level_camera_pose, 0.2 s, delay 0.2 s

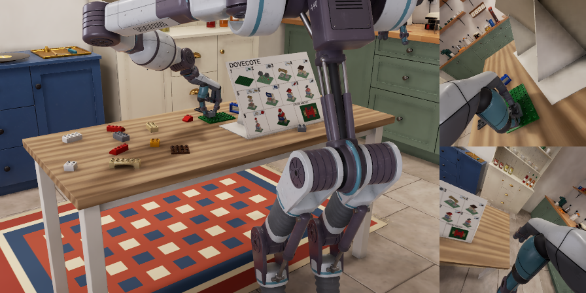R 651 243 1797, 0 100 0, -26 0 97, 119, tips 21 -14 152, 30 130 154, 6 130 155. L -39 554 1888, 2 100 1, -80 2 -59, 12, tips 21 -36 153, 23 -82 154, 9 -55 79. Base. Camera 594, 0 35 94, 100 0 0
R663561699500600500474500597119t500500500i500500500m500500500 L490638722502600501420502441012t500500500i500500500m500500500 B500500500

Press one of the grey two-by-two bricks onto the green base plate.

L490640721501600502420502440000t503477493i503522493
